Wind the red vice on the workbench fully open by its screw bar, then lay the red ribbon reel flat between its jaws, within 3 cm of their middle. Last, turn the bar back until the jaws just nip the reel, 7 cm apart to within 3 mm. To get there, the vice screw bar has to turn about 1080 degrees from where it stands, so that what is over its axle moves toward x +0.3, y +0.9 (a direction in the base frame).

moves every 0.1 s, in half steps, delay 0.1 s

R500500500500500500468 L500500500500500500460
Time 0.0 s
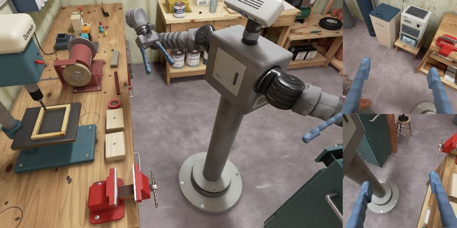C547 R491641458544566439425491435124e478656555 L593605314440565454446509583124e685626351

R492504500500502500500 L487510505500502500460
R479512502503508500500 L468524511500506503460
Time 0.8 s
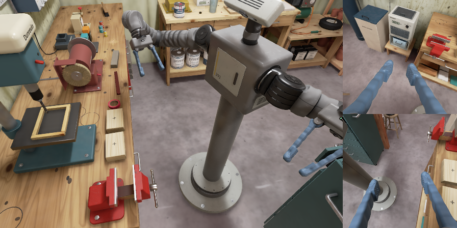C547 R478648460534570437415494447092e481654560 L574616316432563462456507590025e681631345

R423544514513530501500 L383558486502520507500e460500455
R423542514513530501500 L385562487500518508500e461496459
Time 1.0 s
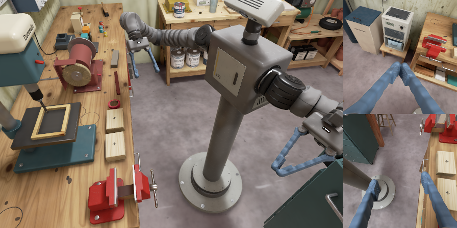C547 R472651461530572438411496454092e482653562 L564621315429562467461505592000e678632341

R423542514513530501500 L386568494500516508500
R423544514513530501500 L390572500499516507500
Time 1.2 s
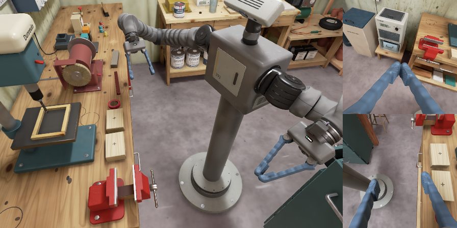C547 R465655462524575438408498462092e483653564 L554626314426560471466504594000e674631337

R423546514511528502500 L391576507500514506500
R424548515511528502500 L396578513500514506500
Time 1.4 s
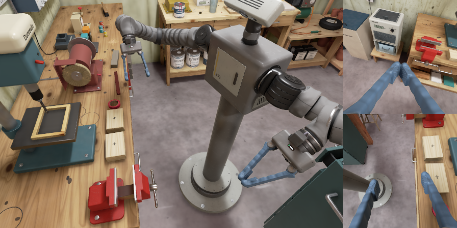C547 R459658463519577439405499470092e483652564 L545632314423559474471504596000e671630334

R427552515513528501500e500506497 L398582520500514506500
R429556516514528502500e500508494 L402584527500514506500
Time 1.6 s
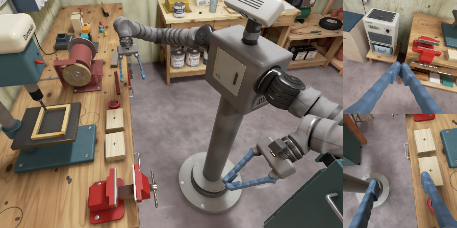C547 R452663464514579440403500477092e483652564 L536639315422558477474503597000e667629330

R433560514516528501500 L405586536500514506500
R436562517516526501500 L410586542500514506500
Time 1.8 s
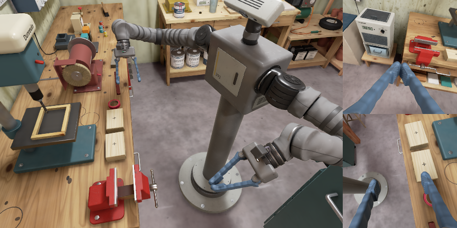C547 R447667466509581442401500485092e483653564 L528646317420557481478502598000e663628327

R439564517514526499500 L413586551500514506500
R440566518514524499500 L418584558502514507500
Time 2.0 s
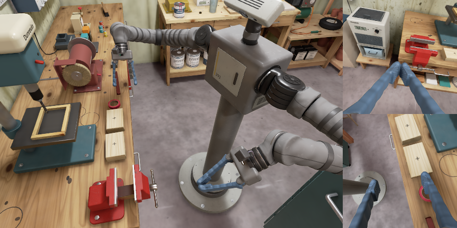C547 R441673467505584446400501493092e483653563 L520653321418555484482502598000e657627323

R441566517514524502500 L422584567502516507500
R444566517514524502500 L427582574502516507500
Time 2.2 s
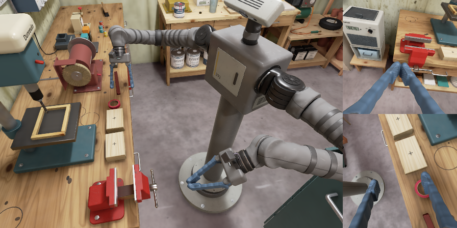C547 R436678468502586449400502500092e483654563 L513660326417554488486501599000e651627320

R448564515514522502500 L433580582500516506500
R451562515513522501500 L438576586500518506500
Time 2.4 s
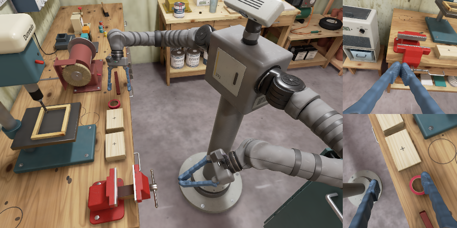C547 R431684470498588452400501506092e482655562 L507667332415552492491501600000e645627316

R458552513511518499500 L447566579500516506500e420514475
R468538511508514500500 L458552561500514506500e435516482
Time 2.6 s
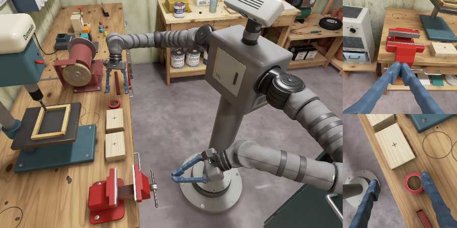C547 R427689471495589456401501513092e482656561 L502673339414551496496501600000e637628314

R478526507506510500500 L465538544502510504500e451526488
R482522505504508501500 L469532537500508503500e464546495
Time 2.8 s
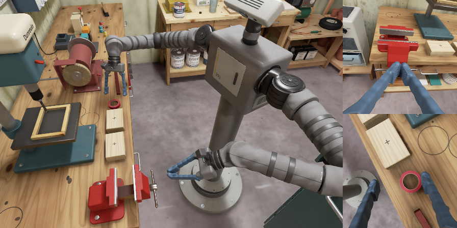C547 R425692472494591458401501516092e481657560 L498678344413550499500500600000e631629312

R482522505504508501500 L468532533500508503500e467568500
R478526507506508500500 L460538532500510503500e465582503
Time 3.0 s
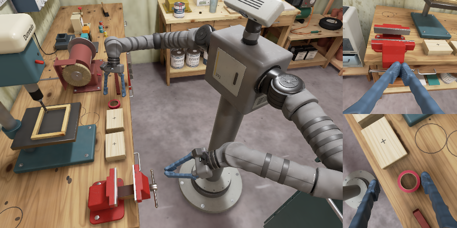C547 R423694472493591459402501519092e481658559 L496680347413549502502500600000e627632311

R476528508506510500500 L457540529502510504500e465580506
R478526507506510500500 L457538523502508504500e465566506
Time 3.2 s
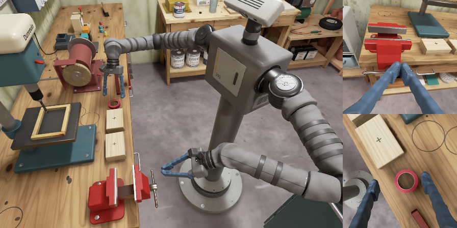C547 R421696473492592461402501521092e481658558 L492683350413549504505500600000e624639311

R485520505 L468528517e473546505
R492512503503504500500 L481514509500504503500
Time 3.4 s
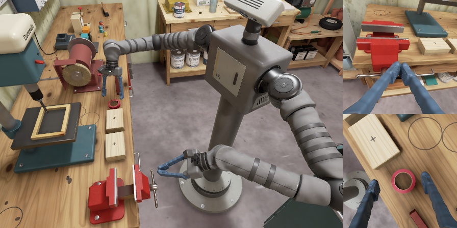C547 R419698473491592463403500524092e480659557 L489687352412548507507500600000e621645312

L492506503
hold
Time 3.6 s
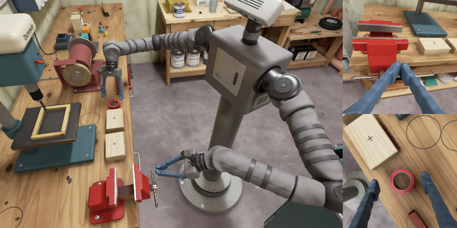C547 R419699474491593463403500525092e480659557 L487688353412547507508500600000e619648312

hold
R499514499 L495498487
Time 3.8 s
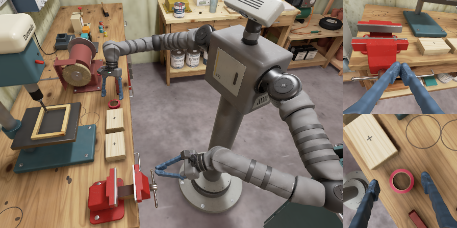C547 R419699474491593463403500525092e480659557 L487688353412547508509500600000e619648312

R499528499 L490498475
R499546499e510526495 L484500455
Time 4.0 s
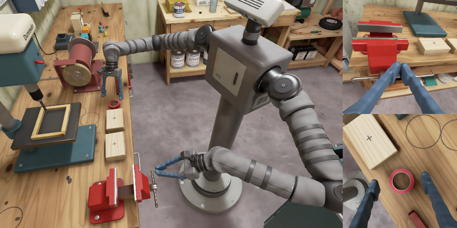C547 R419700474491593463403500525092e480659557 L487688352412547508509500600000e619648312

R497554500 L483506441
R497554500 L483518430
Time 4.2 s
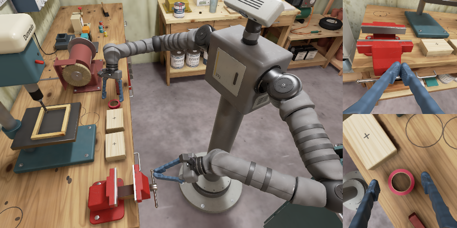C547 R418704473491593463403500525092e481661556 L485688348412547508509500600000e619647312

R499548499 L485530424
R500538500 L489546423
